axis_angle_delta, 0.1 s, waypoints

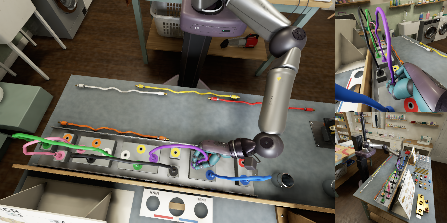R 684 16 925, 59 -39 -71, -55 -83 0, 0, tips 20 44 121, 17 53 124, 7 45 63, -10 43 56, -22 42 51. Base. Camera 748 -84 1506, -41 -4 -91, -12 99 1

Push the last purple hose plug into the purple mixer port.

position: 0.1 0.0 0.1; rotation: 0.98 -0.11 -0.15 0.2; thumb: 0.0 -0.1 0.0; index: 0.0 0.1 0.0; middle: 0.0 0.0 0.0; ring: 0.0 0.0 0.0; little: 0.0 0.0 0.0
base: 0.0 0.0 0.0
